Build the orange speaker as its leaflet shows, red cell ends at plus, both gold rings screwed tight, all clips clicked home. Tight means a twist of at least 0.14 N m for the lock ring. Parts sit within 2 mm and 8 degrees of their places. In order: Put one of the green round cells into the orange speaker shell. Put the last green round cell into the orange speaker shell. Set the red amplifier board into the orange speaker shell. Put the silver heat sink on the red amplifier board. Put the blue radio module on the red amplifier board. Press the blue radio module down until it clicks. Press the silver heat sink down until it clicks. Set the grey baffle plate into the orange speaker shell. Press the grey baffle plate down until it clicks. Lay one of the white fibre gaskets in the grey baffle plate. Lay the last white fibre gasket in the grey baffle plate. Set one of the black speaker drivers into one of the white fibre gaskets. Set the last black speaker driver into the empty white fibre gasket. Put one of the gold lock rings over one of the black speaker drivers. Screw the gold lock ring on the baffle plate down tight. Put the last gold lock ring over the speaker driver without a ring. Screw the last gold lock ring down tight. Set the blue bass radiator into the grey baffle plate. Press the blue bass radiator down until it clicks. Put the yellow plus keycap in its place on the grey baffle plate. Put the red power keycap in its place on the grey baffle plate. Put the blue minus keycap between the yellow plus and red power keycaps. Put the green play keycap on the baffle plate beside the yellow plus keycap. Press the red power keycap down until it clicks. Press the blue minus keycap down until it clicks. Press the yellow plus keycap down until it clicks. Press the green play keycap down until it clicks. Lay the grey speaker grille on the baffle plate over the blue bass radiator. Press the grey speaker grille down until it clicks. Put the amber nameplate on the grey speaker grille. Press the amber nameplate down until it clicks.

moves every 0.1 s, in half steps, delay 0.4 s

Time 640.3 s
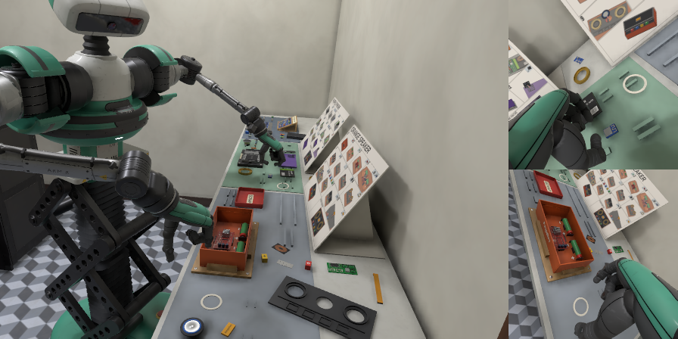C521 R479602400500600501579499561047t515505624i515590625m506543574r490540566l479539560e380539370 L530624576496600500401496511011t518471607i518435608m506457574r490460566l479461560e440537616

L498524501
hold
hold
hold
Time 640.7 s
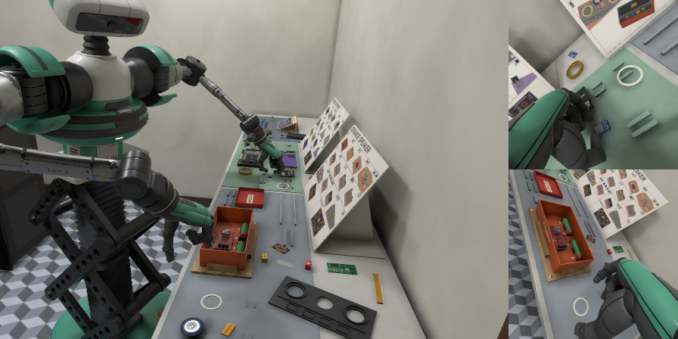C521 R479602400500600501579499561047t515505624i515590625m506543574r490540566l479539560e380539370 L530633576496600501401496511011t518471607i518435608m506457574r490460566l479461560e444538615

Lt500497500i500503500
Lt500495500i501505500
hold
Lt500497500i501505500
Lt500498500i500505500
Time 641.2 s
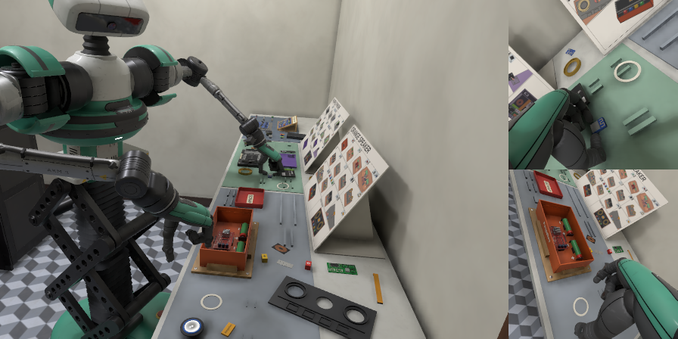C521 R479602400500600501579499561047t515505624i515590625m506543574r490540566l479539560e380539370 L529635576497600501401496511011t518471607i518435608m506457574r490460566l479461560e445538614

Lt500502499i500501499
L500500500t500499498i500502498m500500499r500500499l500500499
Lt501497497i501503497m500500497r500500497l500500497
Ll501500497
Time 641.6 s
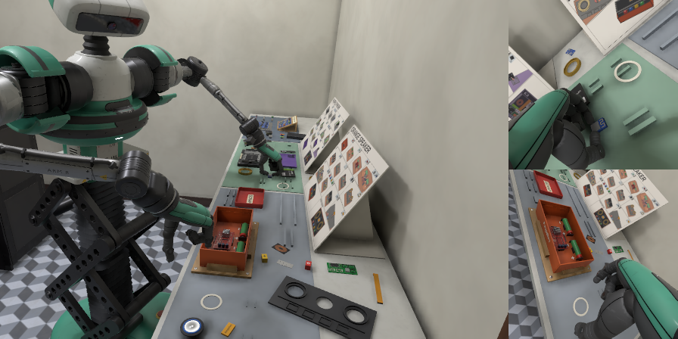C521 R479602400500600501579499561047t515505624i515590625m506543574r490540566l479539560e380539370 L529635576497600501401496511004t518467607i518440608m506457574r490460566l479461560e445538614

L500496500t500496498i501505498m500500497r500500497
L500490500m500500497r500500497l501499497
L500486500m500500497
L499480498m500500497r500500497
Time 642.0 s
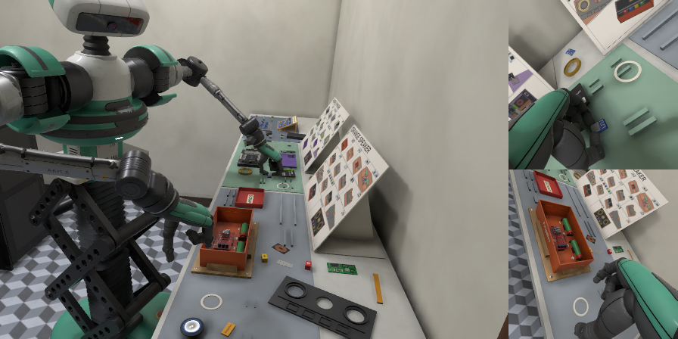C521 R479602400500600501579499561047t515505624i515590625m506543574r490540566l479539560e380539370 L529635576497600501401496511005t518468606i518441607m506457574r490460565l479461559e445538614

L496462491500502500500m500500497r500499497l500500498e478502506
L492448477500506500500e471502507
L479454440498514499500m500500497r500499497l500500498e482500504
L464472403498520499500e502500499
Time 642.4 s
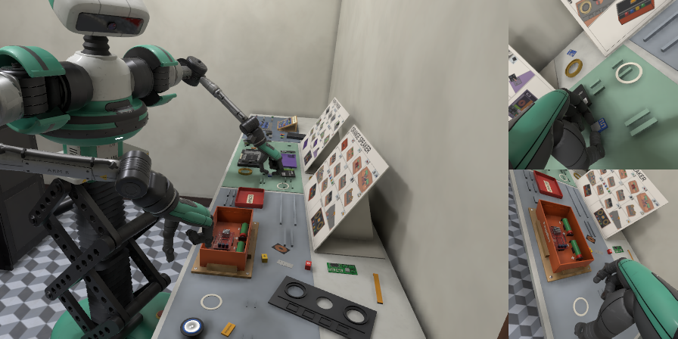C521 R479602400500600501579499561047t515505624i515590625m506543574r490540566l479539560e380539370 L530633576497600501401497511004t518467606i519440608m506456569r490460561l479460555e444538615

L455484384500526500500e518502496
L454486380500526500500m500499498r499499499l500499499e529504493
L454486380500526500500e540502490
L452488381500526500500
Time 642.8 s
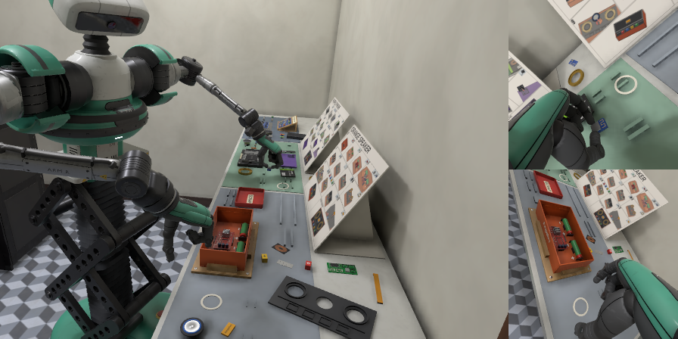C521 R479602401500600501579499561047t515505624i515590625m506543574r490540566l479539560e380538370 L527624570497600501401497516004t518467606i519441608m506456566r490459558l479460553e440538616

L454486382498526499500r500498499l500499499
L454486382498526499500
L454488380498528499500
L454486380500526500500
